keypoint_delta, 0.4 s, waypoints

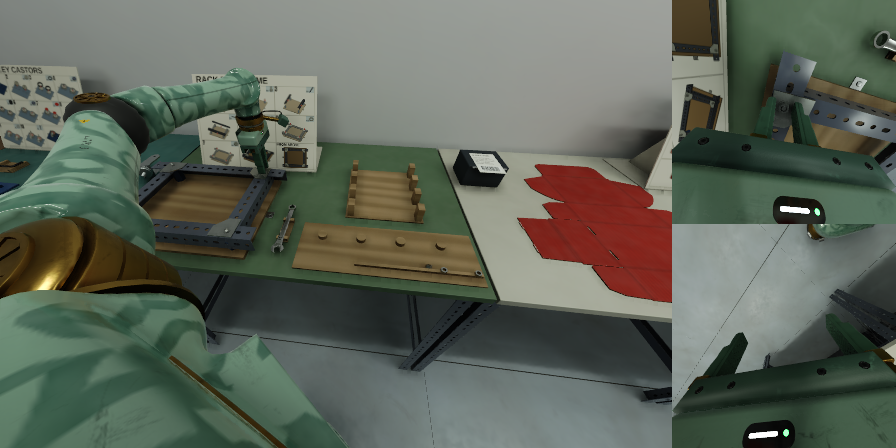R 487 239 -226, 1 100 0, -74 1 67, 110. L -225 371 605, 0 100 0, -6 0 -100, 23. Base. Head 42 46. Camera 446, 0 72 70, 100 0 0

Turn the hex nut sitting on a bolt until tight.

R500500500 L500500500502500518500500484 B500500500 E499500
